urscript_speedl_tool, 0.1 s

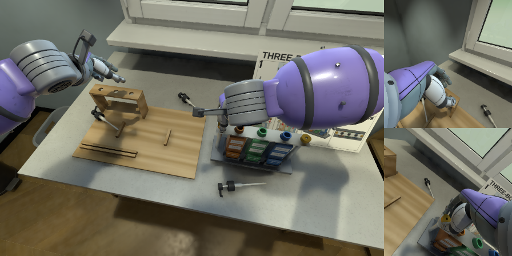R 90 416 315, 0 100 0, 12 0 99, 17, tips 15 30 124, 23 63 126, 6 61 125, -10 43 56. L -221 330 427, 46 78 42, 67 0 -74, 34, tips 15 -22 125, 24 -71 125, 7 -71 125, -10 -40 66. Base. Head 3 54. Camera 573, 0 81 58, 100 0 0

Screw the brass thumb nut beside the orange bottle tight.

speedl(in_tool([0.000, 0.000, 0.009, 0.02, 0.00, 2.11]), a=5) # right
rq_move(249) # right
set_thumb([0.000, 0.000, 0.000]) # right
set_index([0.000, 0.000, 0.000]) # right
set_middle([0.000, 0.000, 0.000]) # right
set_ring([0.000, 0.000, 0.000]) # right
speedl(in_tool([0.000, 0.000, 0.000, 0.00, 0.00, 0.00]), a=5) # left
rq_move(164) # left
set_thumb([0.000, 0.000, 0.000]) # left
set_index([0.000, 0.000, 0.000]) # left
set_middle([0.000, 0.000, 0.000]) # left
set_ring([0.000, 0.000, 0.000]) # left
set_base([0.000, 0.000, 0.00])
set_head([0.00, 0.00])
